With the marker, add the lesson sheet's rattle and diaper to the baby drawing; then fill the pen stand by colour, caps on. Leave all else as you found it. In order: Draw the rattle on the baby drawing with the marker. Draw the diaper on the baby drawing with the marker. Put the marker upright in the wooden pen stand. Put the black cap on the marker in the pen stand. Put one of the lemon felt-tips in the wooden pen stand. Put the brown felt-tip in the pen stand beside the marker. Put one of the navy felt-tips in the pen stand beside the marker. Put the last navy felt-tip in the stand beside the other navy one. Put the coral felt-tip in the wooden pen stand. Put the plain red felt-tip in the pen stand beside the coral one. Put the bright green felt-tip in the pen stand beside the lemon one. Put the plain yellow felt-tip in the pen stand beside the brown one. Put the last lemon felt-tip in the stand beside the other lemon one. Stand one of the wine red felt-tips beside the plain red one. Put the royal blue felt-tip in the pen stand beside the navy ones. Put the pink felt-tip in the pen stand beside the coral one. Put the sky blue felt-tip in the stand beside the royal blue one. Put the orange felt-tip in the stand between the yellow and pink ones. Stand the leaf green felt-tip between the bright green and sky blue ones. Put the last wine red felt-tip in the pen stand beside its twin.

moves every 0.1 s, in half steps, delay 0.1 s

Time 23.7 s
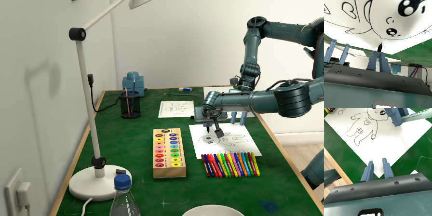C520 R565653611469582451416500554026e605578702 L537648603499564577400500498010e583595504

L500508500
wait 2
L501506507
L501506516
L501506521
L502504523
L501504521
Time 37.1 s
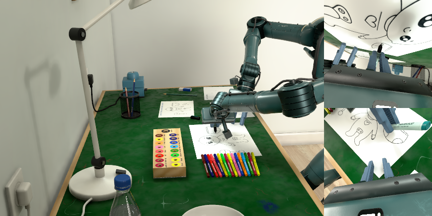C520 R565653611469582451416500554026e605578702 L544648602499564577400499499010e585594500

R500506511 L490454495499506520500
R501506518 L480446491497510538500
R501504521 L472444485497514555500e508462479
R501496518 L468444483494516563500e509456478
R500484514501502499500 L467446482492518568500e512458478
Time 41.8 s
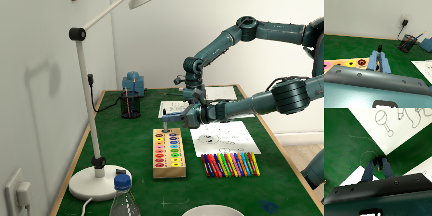C520 R527654634500600500550500587020e586573672 L496632583407516534534500594020e582593506

hold
hold
hold
hold
R500496500 L506498497
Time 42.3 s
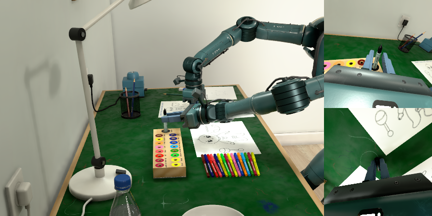C520 R527654634500600500550500587012e586574672 L496632583407516534534500594024e582593506

R500486500 L516494493e502488490
R499472499499498501500 L530488488501498499500
R496458493496494504500 L547482483502496496500
R489452483488484511500e511474517 L559484478503488489500
R484458468478472521500e513482529 L563494474508474479500
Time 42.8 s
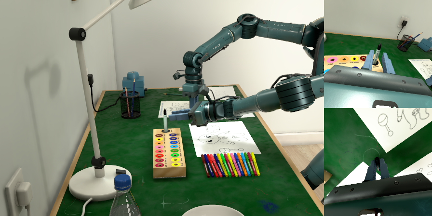C520 R526645631495600493542508590012e588569674 L508628579406521528528496596024e584589500

R476464460469464529500e517492539 L565504472509460469500
R473468451466458534500e518508543 L567512472510450464500
R472468450466456540500 L570514472512444464500
R472468450470456544500 L572516471512440464500
R470466448472458549500 L573516470510436466500
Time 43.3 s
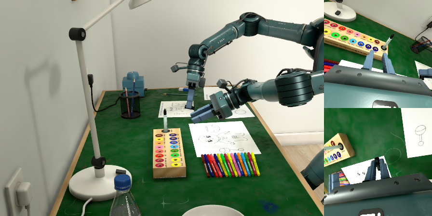C520 R518636618470586460495541591012e592572685 L526632571414550488477483596024e582588504

R472464447473460550500 L577514471508434471500
R473464451474464554500 L577514471506434475500e486518552
R473464451476468556500 L577514471504432477500e486502552
R473462451478470559500 L580514474502430479500e484466556
R475462450481472562500e504532504 L580510474501430483500e485428560
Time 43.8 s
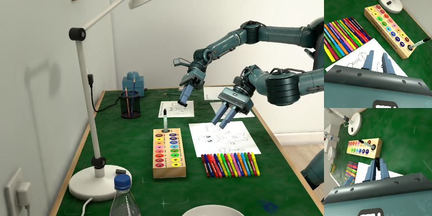C520 R511626605450553432446542573012e595583690 L547636563447567448424489564024e578588517

R476458451481476564500e504580496 L581506473495428486500e491418561
R475458453482480566500e507620487 L583506471492428488500e494434558
R474462458484486565500e511628471 L574510474490434490500e500460544
R477456455485490566500e513626449 L562518475490446493500e500480530
R483466464488494555500e515614440 L543524479493462496500e498490518
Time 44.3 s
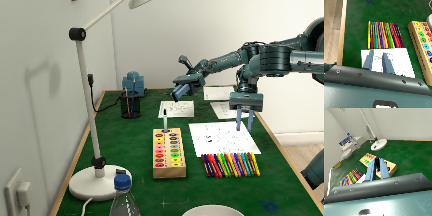C520 R505615593442511419420510559012e596610684 L566639556489565425401499514024e577573530

R488478478492498538500 L520522484497482497500e500496508
R495486489494500522500 L507516490499492499500e500498503
R497494494 Le500500503
R499500499500500503500 L500502500500500500500
hold
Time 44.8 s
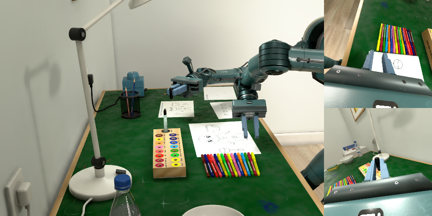C520 R503613591441500419419500559012e598622676 L568642554493564424400500508024e577573531

L500500500
R499502496
R492506488
R482512481
R473520474
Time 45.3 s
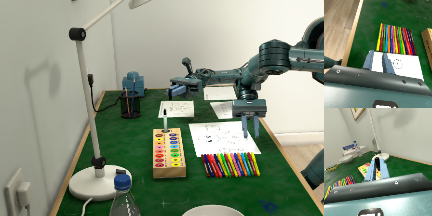C520 R501615588441500419419500559012e597622672 L568642554493564424400500509024e577573531

R473524474
R482526481
R492526491
R497526497
R499526499
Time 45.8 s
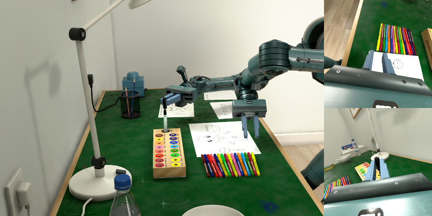C520 R497622584441500419419500559012e596625663 L568642554493564424400500509024e577573531

R500524500
R500522500
R500522500
R500518500
R500518500
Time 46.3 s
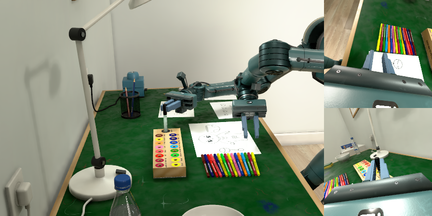C520 R497625584441499419419500559012e598628660 L568642554493564424400500509024e577573531

R499518501
hold
hold
R500508500
R500502500
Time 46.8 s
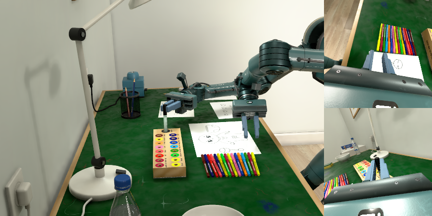C520 R497626584441499419419500559012e598628660 L568642554493564424400500509024e577573531

R499494501
R500486500
R500486500
L500500500
hold
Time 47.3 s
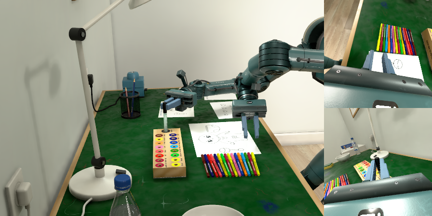C520 R497624584441500419419500559012e597627662 L568642554493564424400500509024e577573531

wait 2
R500504500
R500508500
R500510500
R500510500
hold
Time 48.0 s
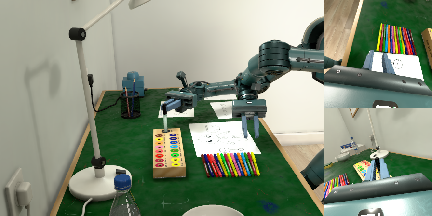C520 R497626584441500419419500559012e597628661 L568642554493564424400500509024e577573531

hold
R500502500500500500514 L500500500500500500490
hold
hold
hold
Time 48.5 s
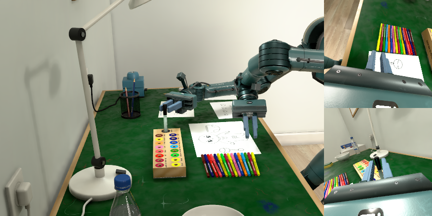C520 R497626584441500419419500559026e598628661 L568642554493564424400500509014e577573531

R500498500
R505496509
R514494520
R526490536
R537486551
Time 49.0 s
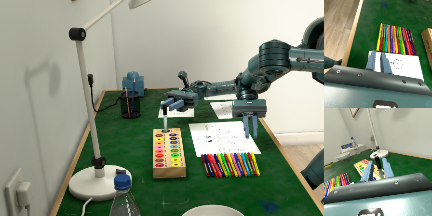C520 R500624589441500419419500559026e600628667 L568642554493564424400500509014e577573531

R549482567
R557478578
R564476588
R566472594
R568472595
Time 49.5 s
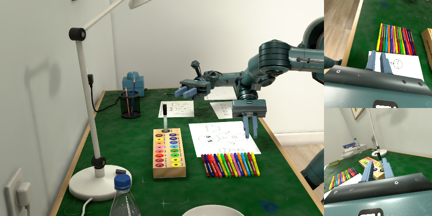C520 R516618610441500419419500559026e613627691 L568642554493564424400500509014e577573531

R568472593
R565472590
R560472584
R545480565
R528488542
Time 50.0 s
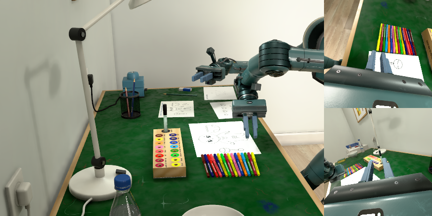C520 R533611633441500419419500559026e632622708 L568642554493564424400500508014e577573531

R514494520
hold
hold
hold
hold
L500508494e500498500
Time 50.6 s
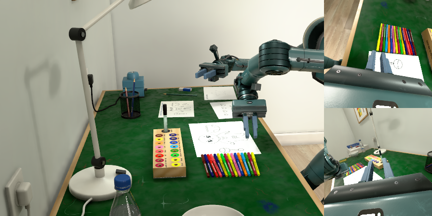C520 R534611635441500419419500559026e634622709 L568642554493564424400500509014e577573531

L500518489e501492501
L499528482e501492501
L498534474e500502494
L497532470
L498524469
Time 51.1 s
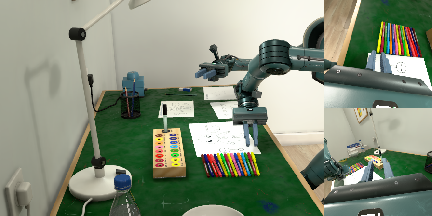C520 R534611635441500419419500559026e634622710 L568649549494564423400500508014e577573530

L497512470
L498504472
L498500477
L499500484
L499500493
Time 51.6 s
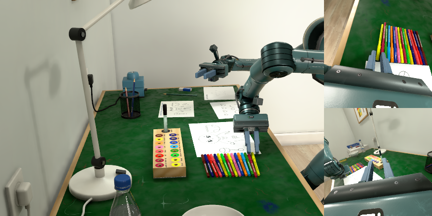C520 R534611635441500419419500559026e634622710 L567651542493564424400500509014e578573524

hold
L500500500500498500500
hold
L500500500500500500486
hold
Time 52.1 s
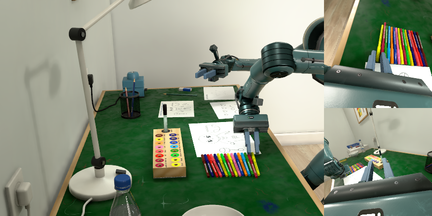C520 R534611635441500419419500559026e634622710 L567651542494564424400500508009e578573524

hold
hold
L500498500
L500490500
L496478501501498501500
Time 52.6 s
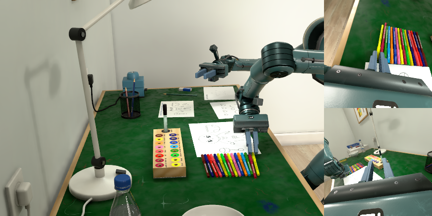C520 R534611635441500419419500559026e634622710 L567649542494564424400500508008e578572524

L480462502510494505500
L460446504518486510500
L436436505531478518500
L421432506539472524500e523456446
L414430502544470527500e526462443
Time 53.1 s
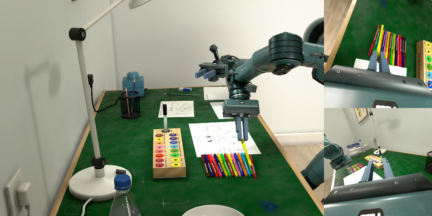C520 R534611635441500419419500559026e634622710 L555635543496579438401488491008e582563514

L412428497547468530500e529470440
L414428490547468530500
L414428485549466531500
L419430481550466530500
L424432478550466530500
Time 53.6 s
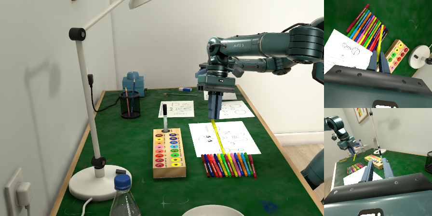C520 R534611635441500419419500559026e634622709 L530614540483597480418475449008e589559498

L430436472550464533500
L434442468550464533500e536506445
L439454464551464531500e537514443
L445468462551466531500e537526443
L452500455547468530500e537540443
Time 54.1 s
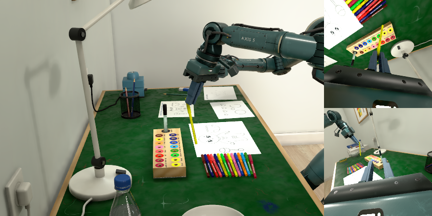C520 R534611635441500419419500559026e634622709 L515602532459590513443485419008e599562483

L459522453542472527500e538542447
L471528464531478518500e528538463
L484524477519486512500e519526477
L493514490508494506500
R500500500
